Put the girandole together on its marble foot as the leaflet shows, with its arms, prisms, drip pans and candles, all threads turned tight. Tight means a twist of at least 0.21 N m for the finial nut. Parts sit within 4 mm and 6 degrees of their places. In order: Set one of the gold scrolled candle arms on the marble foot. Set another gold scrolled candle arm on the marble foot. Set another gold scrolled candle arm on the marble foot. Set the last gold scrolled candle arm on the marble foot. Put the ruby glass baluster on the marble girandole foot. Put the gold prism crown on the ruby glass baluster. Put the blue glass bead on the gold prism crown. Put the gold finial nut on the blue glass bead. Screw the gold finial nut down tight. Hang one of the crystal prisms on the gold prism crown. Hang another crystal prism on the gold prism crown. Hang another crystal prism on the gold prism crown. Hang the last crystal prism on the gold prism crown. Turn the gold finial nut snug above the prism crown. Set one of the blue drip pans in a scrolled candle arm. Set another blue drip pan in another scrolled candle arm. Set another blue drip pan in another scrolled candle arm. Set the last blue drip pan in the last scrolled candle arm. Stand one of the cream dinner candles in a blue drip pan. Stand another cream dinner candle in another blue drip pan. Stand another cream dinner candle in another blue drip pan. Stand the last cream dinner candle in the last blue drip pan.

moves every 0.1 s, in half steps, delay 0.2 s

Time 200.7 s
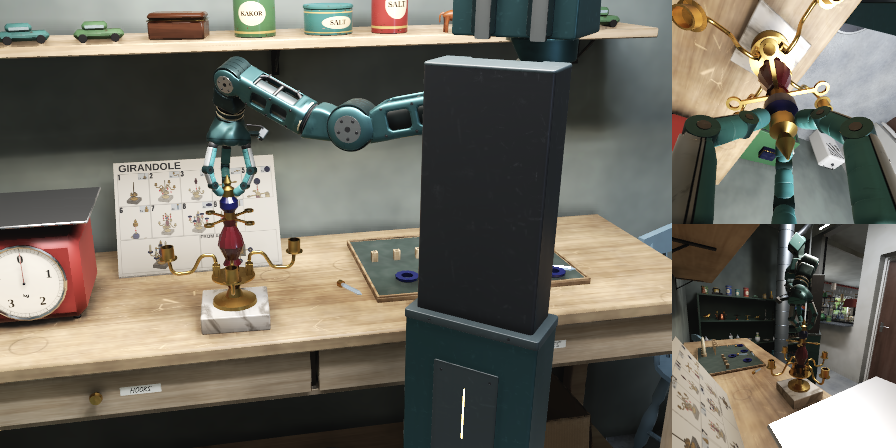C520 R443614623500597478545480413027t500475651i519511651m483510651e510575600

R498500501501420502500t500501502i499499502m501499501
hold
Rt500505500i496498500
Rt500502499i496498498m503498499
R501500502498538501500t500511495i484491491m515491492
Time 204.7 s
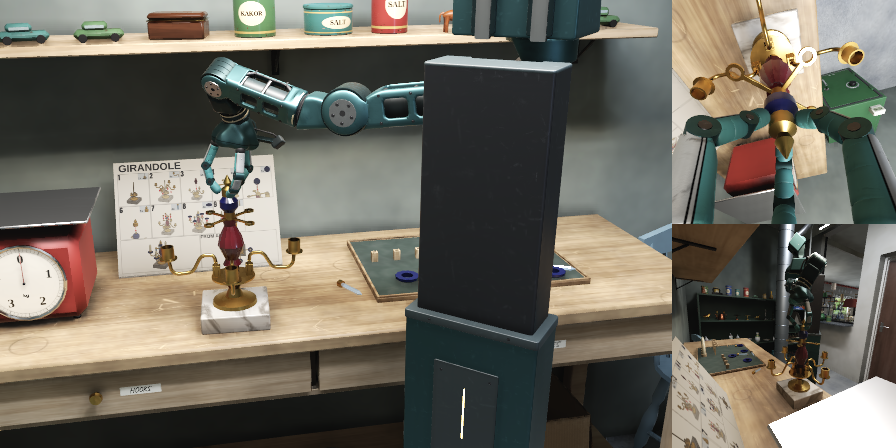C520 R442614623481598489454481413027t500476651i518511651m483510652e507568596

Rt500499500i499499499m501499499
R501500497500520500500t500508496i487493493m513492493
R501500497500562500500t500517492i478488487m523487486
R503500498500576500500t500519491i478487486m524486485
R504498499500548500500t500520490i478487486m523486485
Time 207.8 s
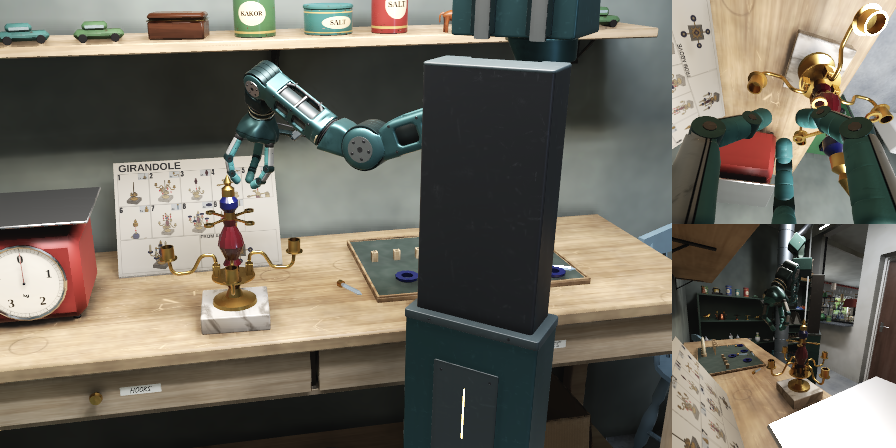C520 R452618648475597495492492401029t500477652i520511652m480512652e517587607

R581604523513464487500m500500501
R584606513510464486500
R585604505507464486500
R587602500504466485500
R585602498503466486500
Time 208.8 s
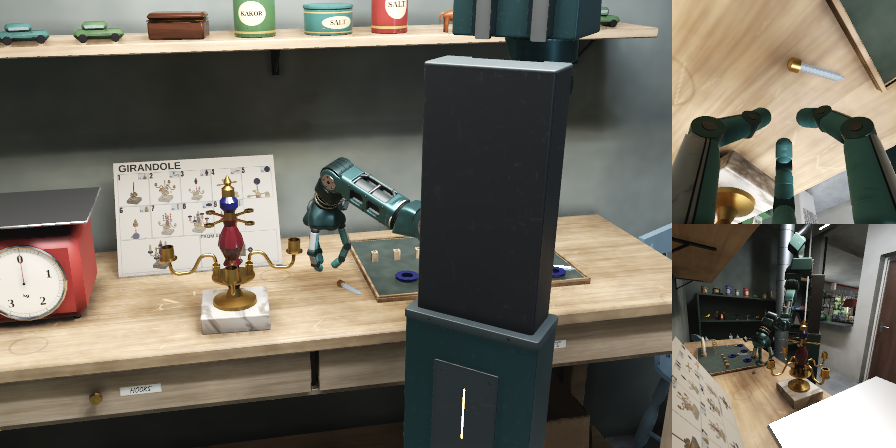C520 R496673655500600499550499413030t500476653i520512652m480512653e555627600

R507512510
hold
R500500500
hold
R503502508
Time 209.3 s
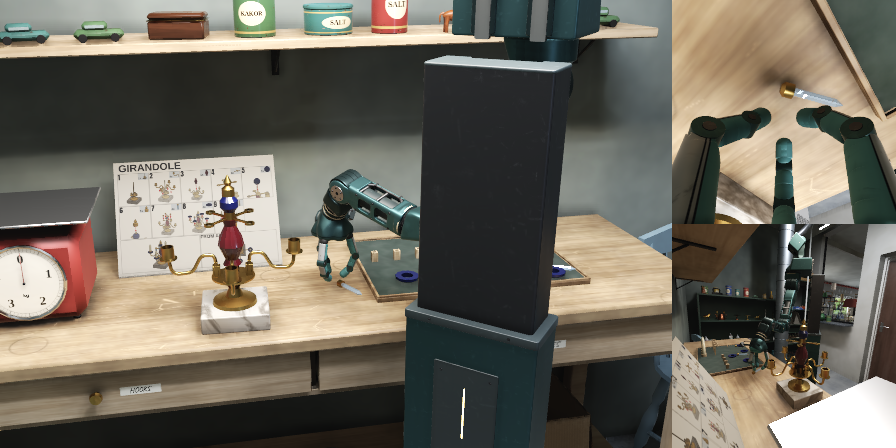C520 R498677658501600499551499414030t500476653i520512652m480512653e556627600

R510508525501498502500
R515518536
R515528533
R511532524503500501500
R505532511
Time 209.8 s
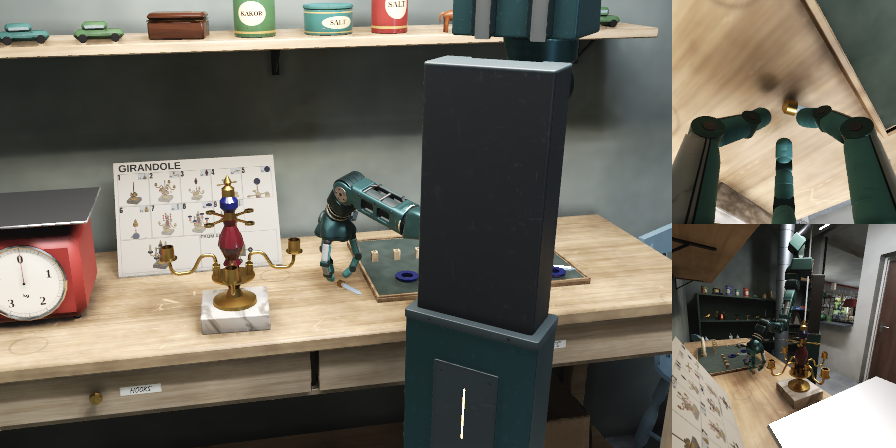C520 R500680663500600500552500414030t500476653i520512652m480512653e557627602

R501526502
R500512500
hold
Rt500503500i499499501m502499500
Rt500505500i494497501m505497500
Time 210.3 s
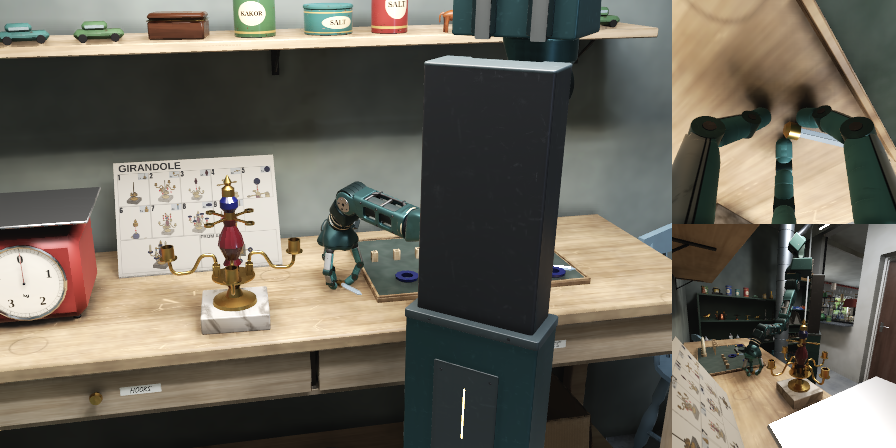C520 R501686665500600501552501415030t500476653i520512652m480512653e557626603

Rt500505500i496498500
Rt500505500i495497500m505497500
Ri498499499m501499499
Rt500502498i495497497m505497497
Ri495497497
hold
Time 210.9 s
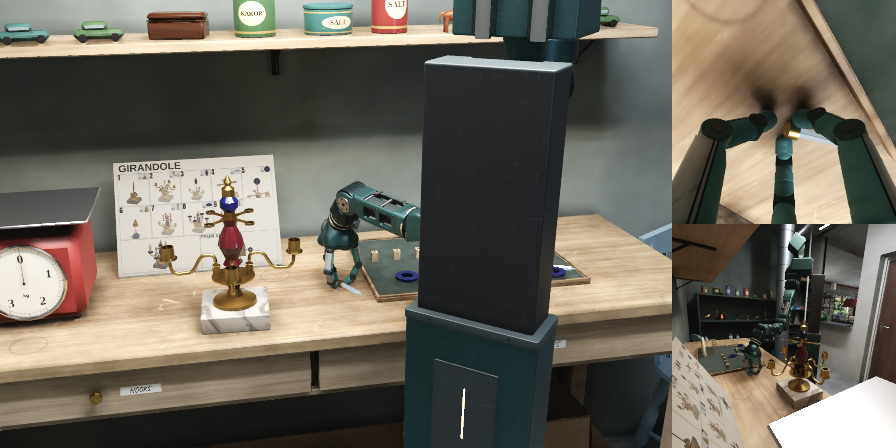C520 R501686665500600501552501415019t500483653i516509653m484509653e557627603

hold
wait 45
R501502502
hold
hold
R500502500
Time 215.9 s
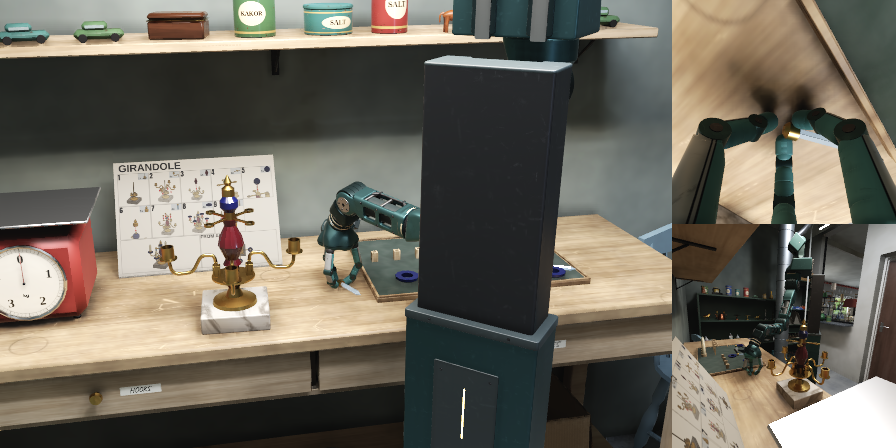C520 R501686665500600501552501415018t500484651i516509652m484509652e557627603

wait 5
R500478500
R500456500
R498444501
R500450500
R500470500
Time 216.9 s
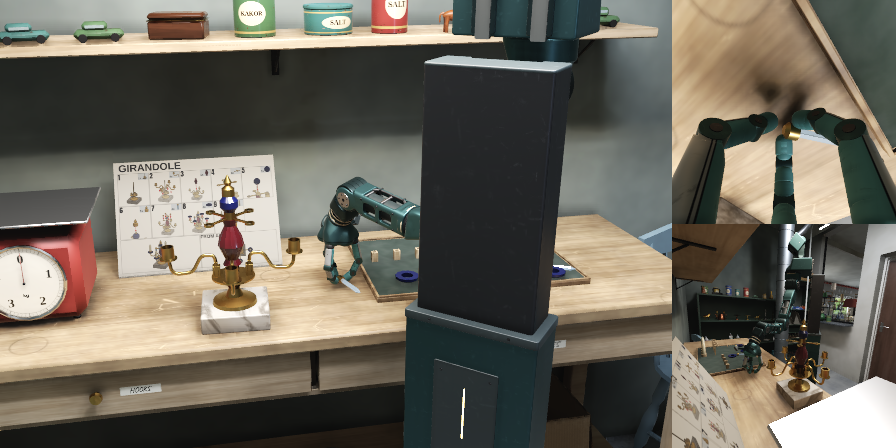C520 R501682665500600501552501415018t500484651i516509652m485509652e557627603

hold
hold
R500500500
hold
hold
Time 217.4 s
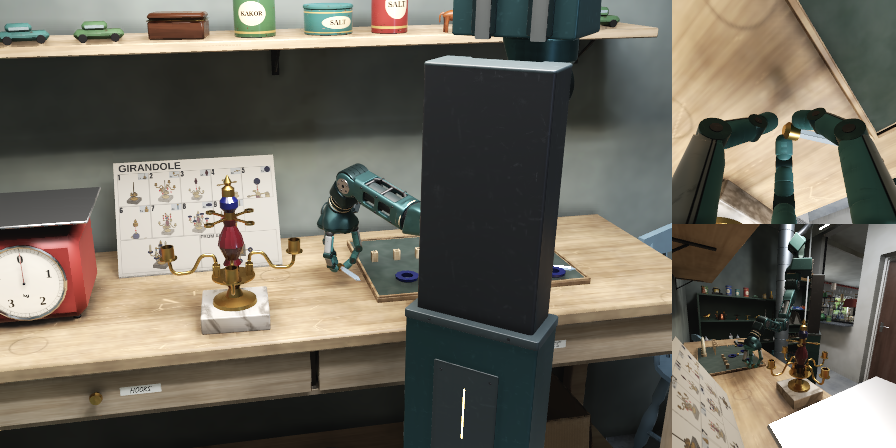C520 R501675665500600501552501415018t500484651i516509652m485509652e557626604

hold
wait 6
R481482508508502504500
R456462517519504511500
R428440522531506518500
R412424520537506523500
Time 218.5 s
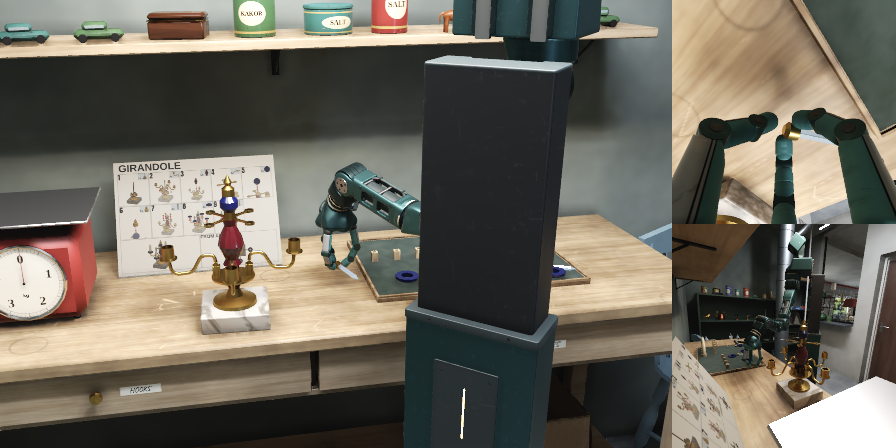C520 R498673667497600505551505414018t500484651i516509652m485509652e557626604

R405408516538504528500
R405404506537502530500
R407402495536498531500
R409400487533496531500
R413398479531494532500
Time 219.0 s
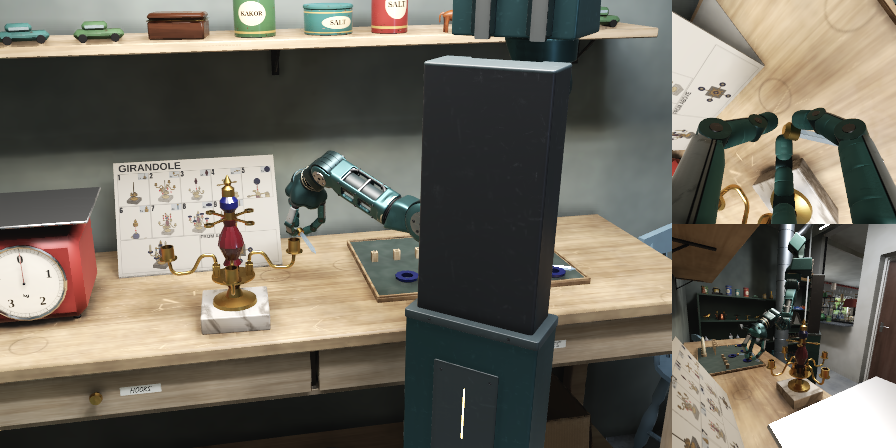C520 R474651672476590537542544421018t500484651i516509652m485509652e549624601

R417398469531490532500
R420398460528488531500
R425400449526486531500
R429402442525484529500
R433404432525482529500
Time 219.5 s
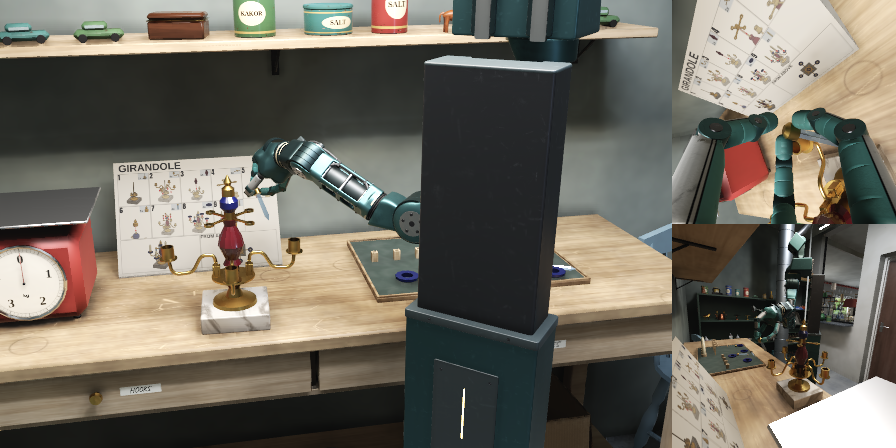C520 R449621663447564557529576442018t500484651i516509652m485509652e541621595

R435414421523480528500
R438430412521478524500
R447468410517480518500
R458506420512482511500
R476532451508488504500
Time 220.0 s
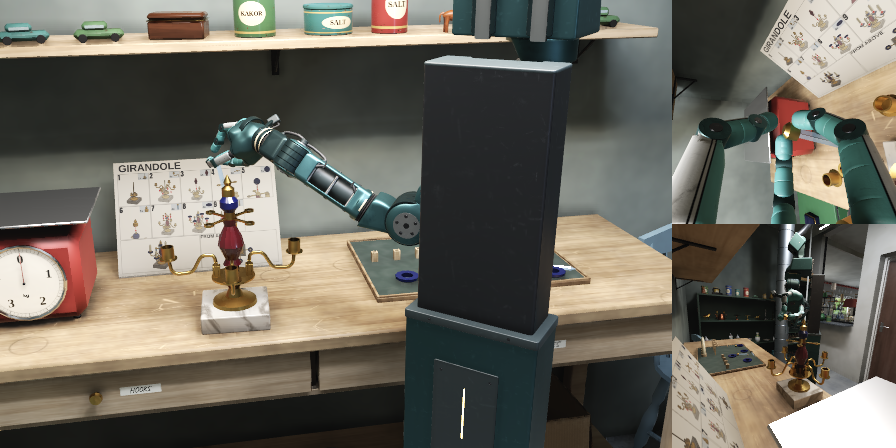C520 R433600644427539556519590462018t500484651i516509652m485509652e537619589

R491538480
R501526497
hold
R501500502
hold
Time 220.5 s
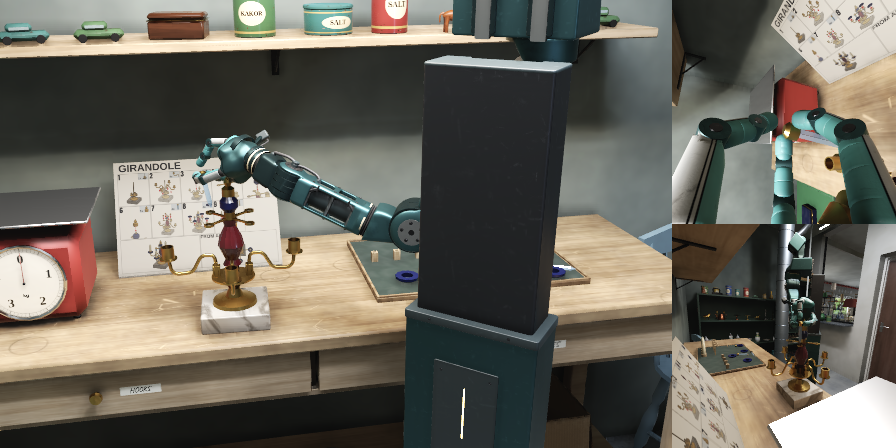C520 R428607635422535553519592467018t500484651i516509652m485509652e538621585

hold
hold
hold
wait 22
R503506498504500502500
R504512495508500504500
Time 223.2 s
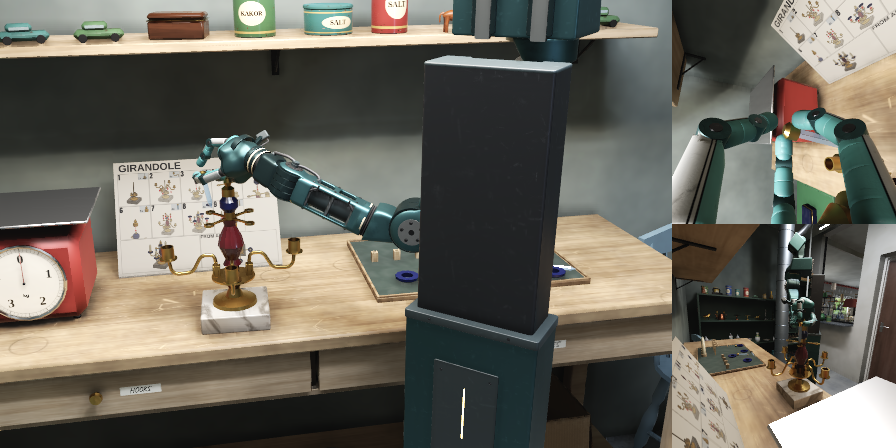C520 R428607635422535553519592467018t500484651i516509652m485509652e538621585

R504524492
R506530494500500500500
R505522497492498491500
R504510499485496481500
R504502499480496475500
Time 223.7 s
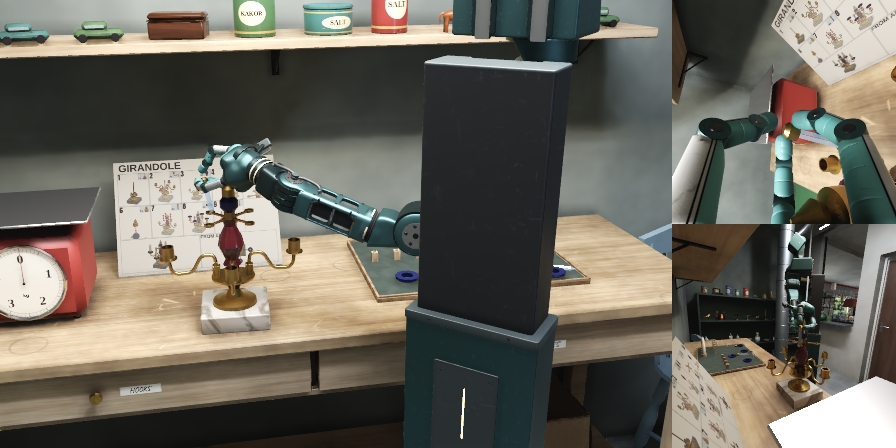C520 R429611634422532554517594470018t500484651i516509652m485509652e540623584

R503504498478496471500
R502506499477494470500
R502508499477492465500
R499506498474492465500
R499508498474492465500
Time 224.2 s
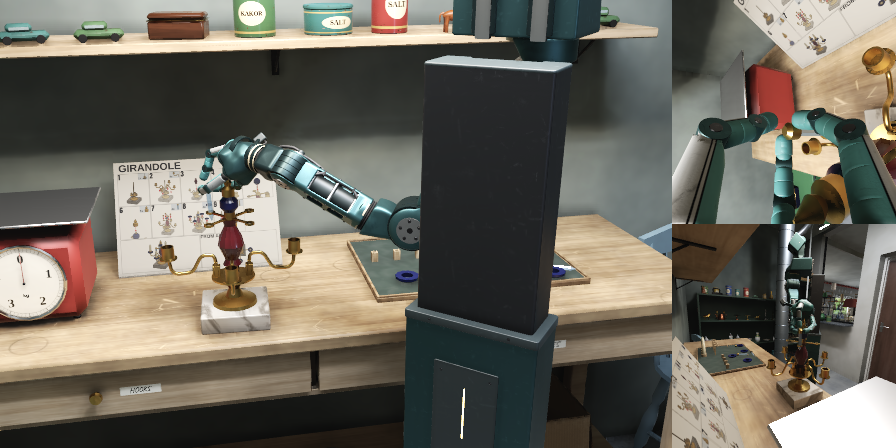C520 R430614634430557543538581455018t500484651i516509652m485509652e537620586

R498510501475494466500
R497512502475494466500
R495512503474494465500
R495512503475494466500
R497508502482496476500
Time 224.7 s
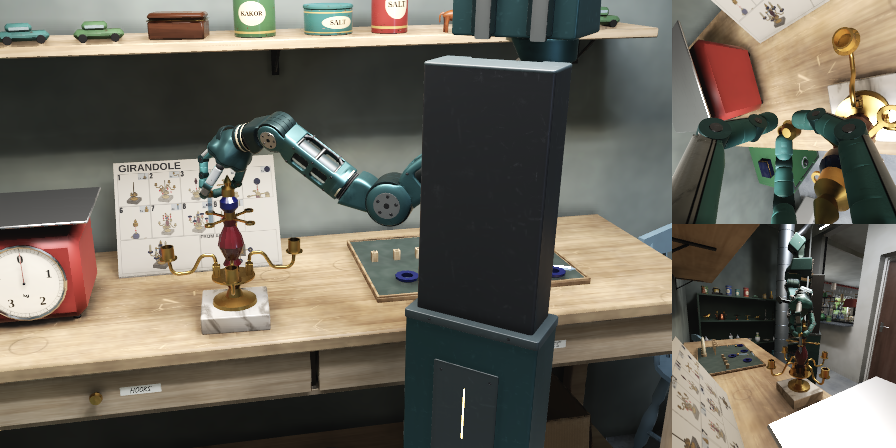C520 R430618634453586521564550442018t500484651i516509652m485509652e524605594

R500504500491498490500
hold
hold
hold
hold
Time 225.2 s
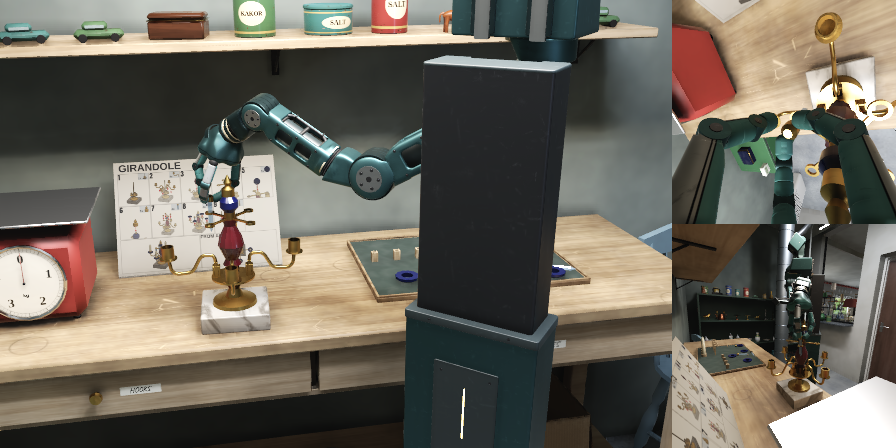C520 R430620634465593509572533439018t500484651i516509652m485509652e520599597

hold
hold
hold
hold
hold
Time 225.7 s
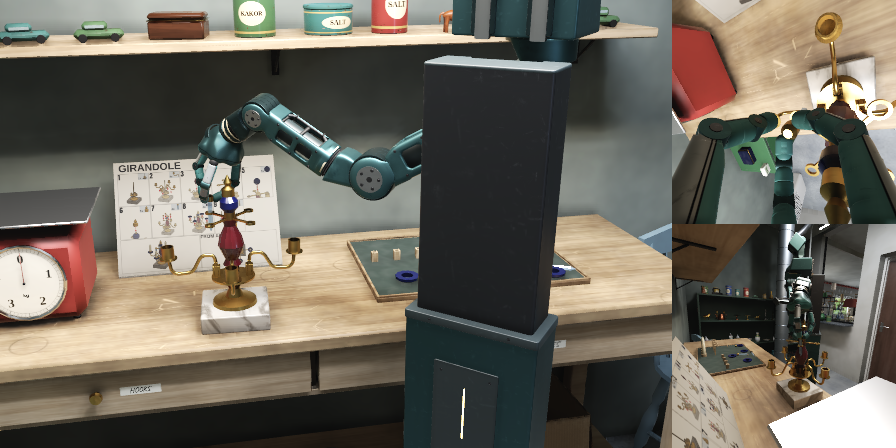C520 R430620634465593510572534439018t500484651i516509652m485509652e520599597

hold
hold
hold
hold
hold
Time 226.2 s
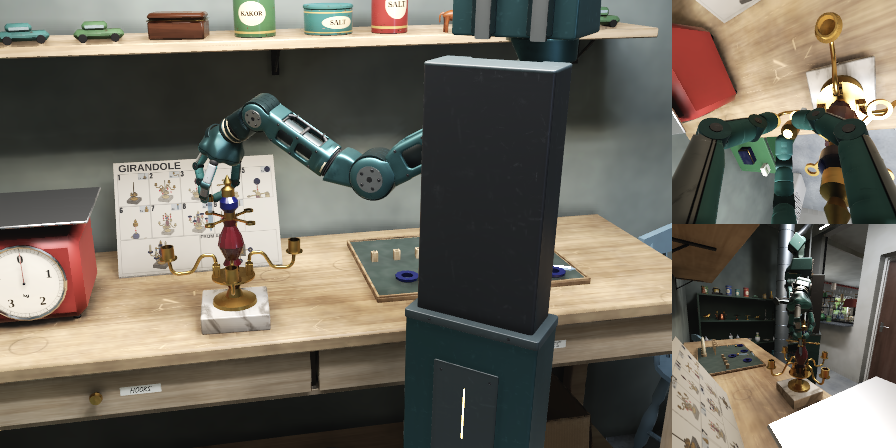C520 R430620634465593510572534439018t500484651i516509652m485509652e520599597

hold
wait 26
R499512498511500498500
R499526496518500495500
R498530494514500495500
R499522496
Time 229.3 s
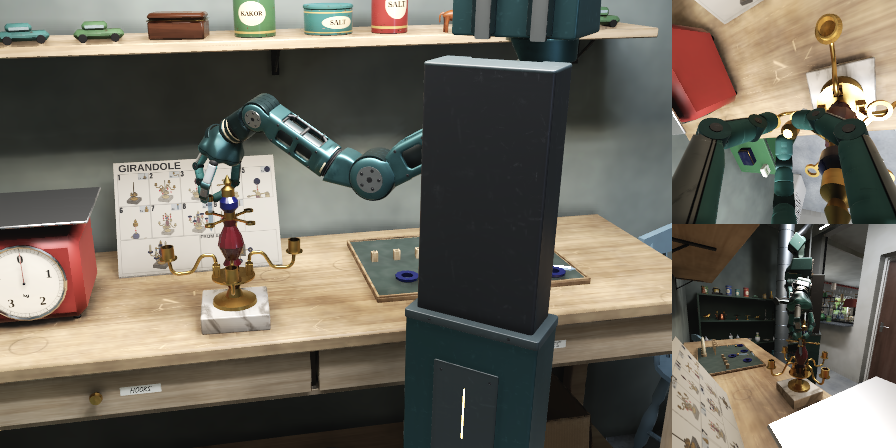C520 R430620634465593512572535440018t500484651i516509652m485509652e520599596

R500512500
hold
hold
hold
hold
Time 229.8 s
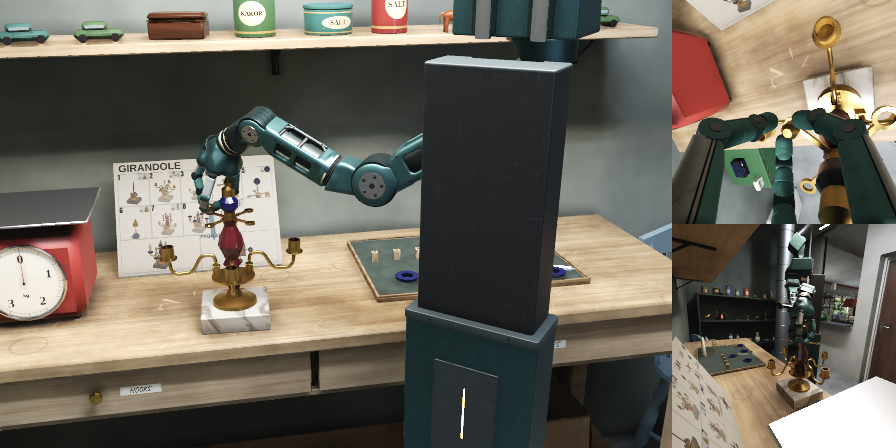C520 R430625633467593518573537442018t500484651i516509652m485509652e521601594

hold
hold
hold
hold
hold
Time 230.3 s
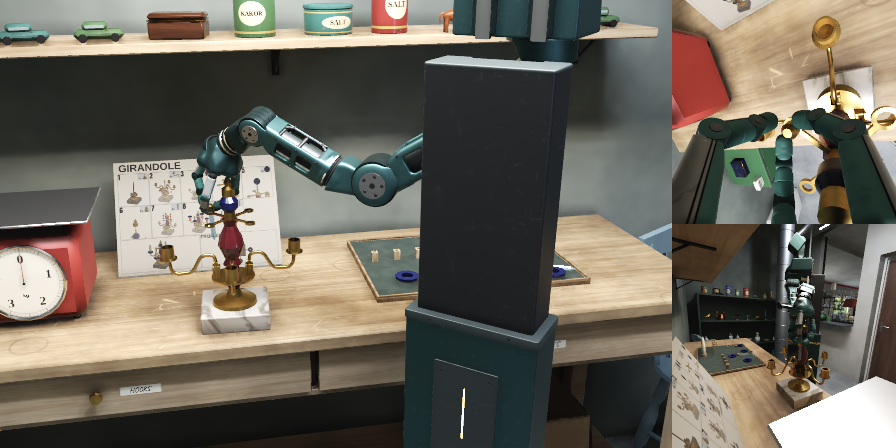C520 R430625633467593517573537442018t500484651i516509652m485509652e521601594

hold
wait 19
Rm503498499
Rt500498501i499499499m501500499
Rt500494501i503502500m497502500
Rt500493501i505503500m495503500
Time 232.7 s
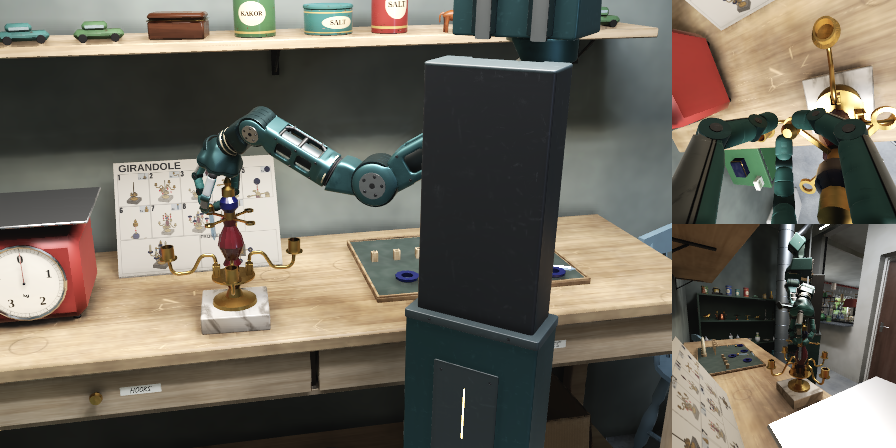C520 R430625633467593517573537442018t500484651i516509652m485509652e521601594

Rt500494501m495503501
Rt500497501
R500494500m499501500
R506474498
R509446499499500503500
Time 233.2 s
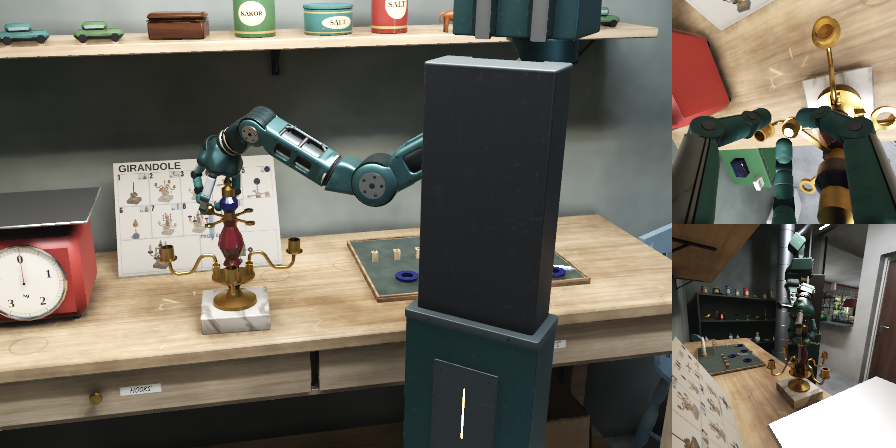C520 R430625633467593517573537442031t500476652i520512652m479512653e521601594

R515418504493506507500
R524410518482514512500
R533430535468524517500
R539460551457532519500
R540486560453538517500
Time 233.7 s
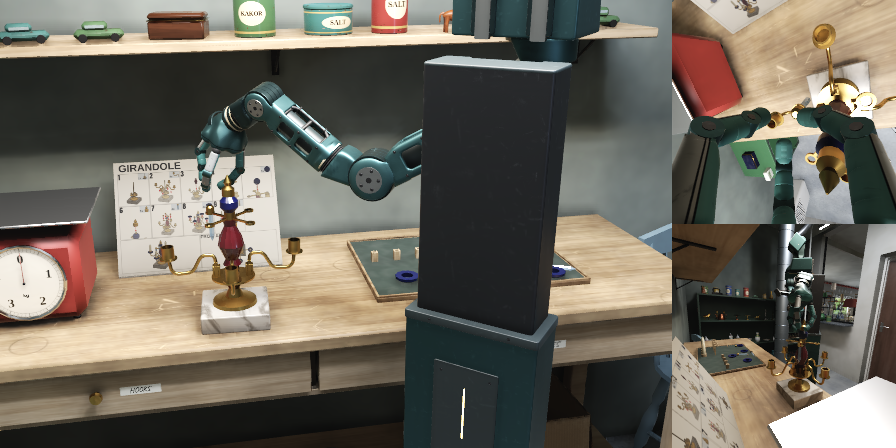C520 R434608635462592512566536434031t500476653i521512652m479512652e520597599

R540502562452540515500
R538510564452542515500
R541514564455542516500
R542516566455542516500
R545516566455544516500
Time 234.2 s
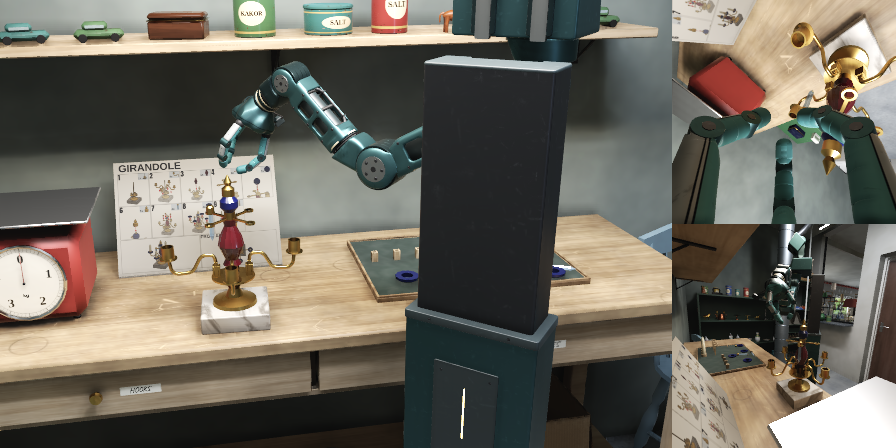C520 R443606649449586492536513408031t500476653i521512652m479512652e525597610

R546518568458546516500
R547518570460546515500
R548516571460546515500
R552516574461548517500
R558516575462550516500
